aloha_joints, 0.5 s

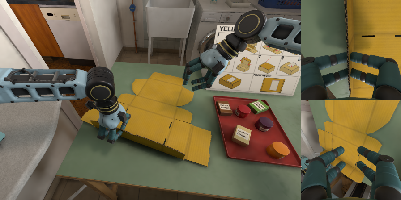R joints 118 44 -117 87 138 -66 126, 528 -128 169, 1 54 -84, -9 -84 -54, 26, tips 19 -21 131, 19 21 131, -19 21 131, -19 -21 131. L joints 104 46 -106 122 96 -79 -127, 383 129 48, -2 -2 -100, 94 -35 -1, 0, tips 19 5 106, 19 -9 105, -19 -8 106, -19 5 106. Torso joints 592. Base. Head 2 47. Camera 133 3 492, 68 3 -73, 4 -100 0
[1.809, 0.805, -1.857, 2.128, 1.680, -1.372, -2.212, 0.00, 0.019, 0.005, 0.106, 0.019, -0.009, 0.105, -0.019, -0.008, 0.106, -0.019, 0.005, 0.106, 2.067, 0.775, -2.037, 1.523, 2.401, -1.151, 2.196, 0.23, 0.019, -0.021, 0.131, 0.019, 0.021, 0.131, -0.019, 0.021, 0.131, -0.019, -0.021, 0.131, 0.592, 0.000, 0.000, 0.000, 0.038, 0.821]

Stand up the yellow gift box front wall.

[1.841, 0.881, -1.769, 1.949, 1.993, -1.461, -2.475, 0.00, 0.019, 0.000, 0.103, 0.019, -0.002, 0.099, -0.019, 0.004, 0.096, -0.019, -0.006, 0.098, 1.788, 0.987, -1.862, 1.429, 2.637, -1.218, 2.013, 0.23, 0.019, -0.021, 0.131, 0.019, 0.020, 0.131, -0.019, 0.021, 0.131, -0.019, -0.021, 0.131, 0.593, 0.000, 0.000, 0.000, 0.038, 0.821]
